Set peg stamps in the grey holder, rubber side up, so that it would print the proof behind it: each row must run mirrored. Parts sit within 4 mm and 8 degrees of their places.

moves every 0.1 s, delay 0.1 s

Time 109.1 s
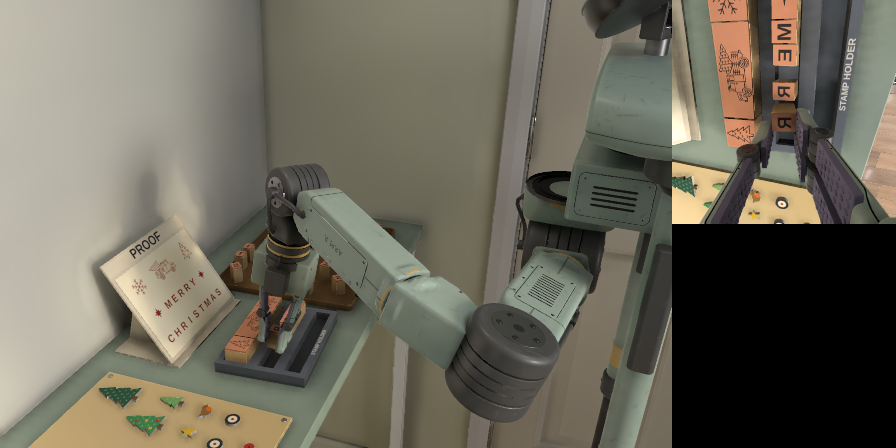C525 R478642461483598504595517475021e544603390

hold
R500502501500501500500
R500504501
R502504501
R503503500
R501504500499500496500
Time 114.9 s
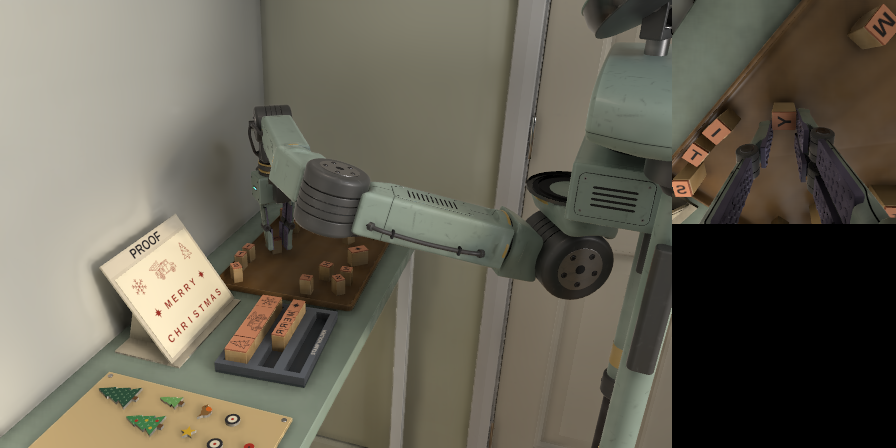C525 R471647551500600500590500543022e499588466

hold
R500499500
R500495500
R500489500
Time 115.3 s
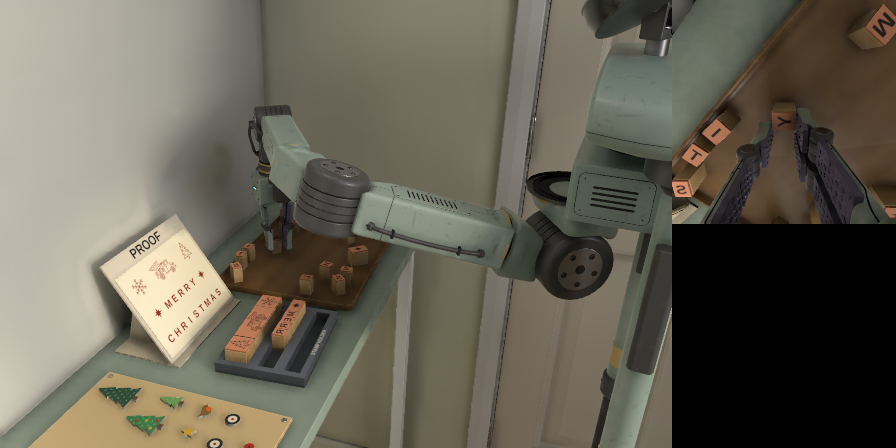C525 R471647551500600500590500543021e499588466

R500482500
R500477499
R500476497
R500477493500501501500
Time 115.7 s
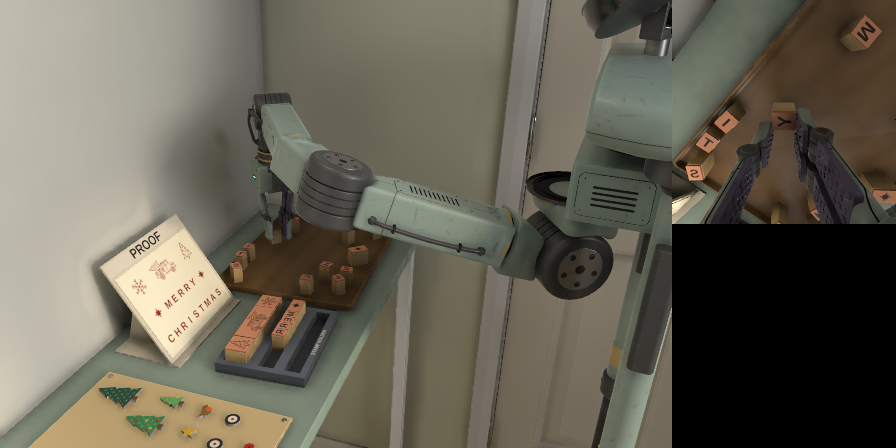C525 R471640551500600500590500543021e500585466

R501485482499504501500
R502491471499507501500
R503496458499509502500
R504499448499511502500
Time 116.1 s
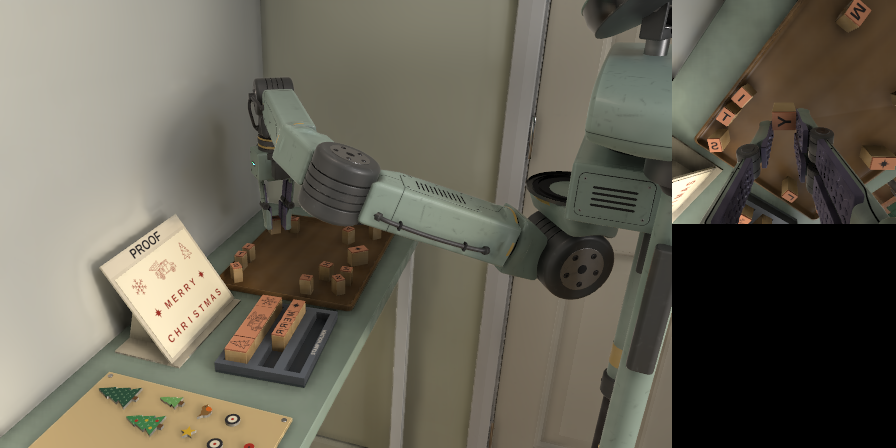C525 R471633544498600499593502538021e502581459

R504500441499513502500
R504501437499514503500
R504501435499515503500
R505500434499515503500
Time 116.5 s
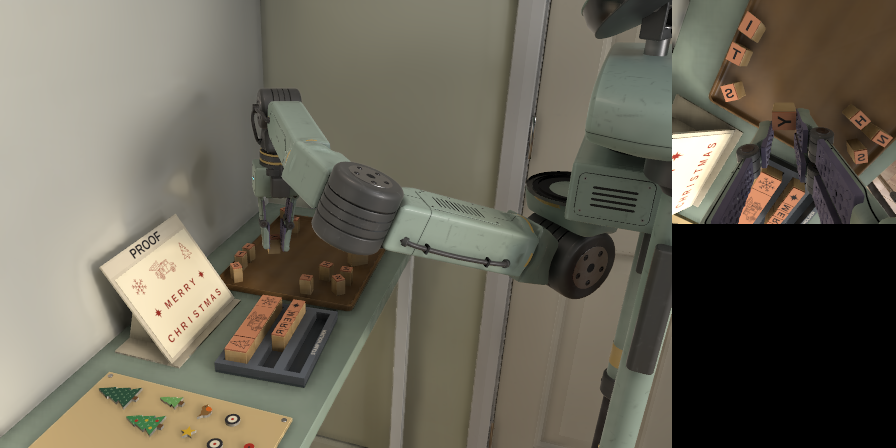C525 R473632519493600500598507520021e509581435

R505500435499514503500
R504500437499514503500
R504500436499514503500
R504500437499514503500
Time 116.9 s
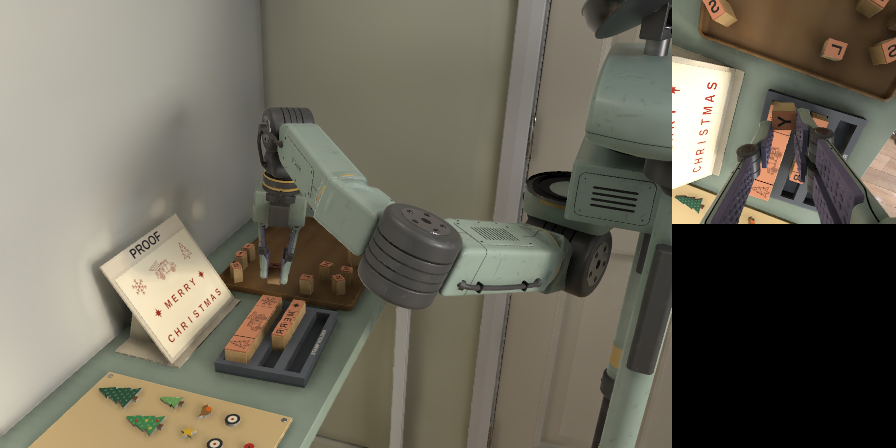C525 R475632491488599501599512498021e524585410

R504501445500513502500
R503501453500511502500
R502505467500507501500
R501510478499504501500
